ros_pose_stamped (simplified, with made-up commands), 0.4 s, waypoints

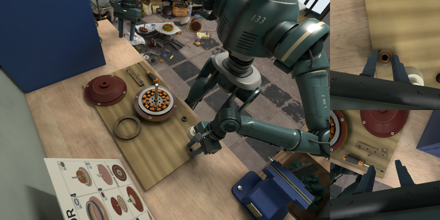R 448 -333 192, 29 20 -94, 57 -82 0, 44. L 472 231 28, 38 -14 -91, -33 -94 0, 31. Base. Camera 750 355 667, -38 -43 -82, -82 57 8
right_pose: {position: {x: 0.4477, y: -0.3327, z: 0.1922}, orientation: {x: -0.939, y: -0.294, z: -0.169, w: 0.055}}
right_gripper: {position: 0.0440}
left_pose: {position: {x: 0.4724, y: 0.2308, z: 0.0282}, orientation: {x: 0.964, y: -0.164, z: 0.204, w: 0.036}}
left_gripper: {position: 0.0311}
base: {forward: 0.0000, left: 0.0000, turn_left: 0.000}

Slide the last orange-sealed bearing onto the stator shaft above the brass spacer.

right_pose: {position: {x: 0.4482, y: -0.3323, z: 0.1912}, orientation: {x: -0.938, y: -0.295, z: -0.172, w: 0.055}}
left_pose: {position: {x: 0.4696, y: 0.2267, z: 0.0482}, orientation: {x: 0.964, y: -0.167, z: 0.201, w: 0.035}}
left_gripper: {position: 0.0210}
base: {forward: -0.0001, left: 0.0002, turn_left: 0.000}
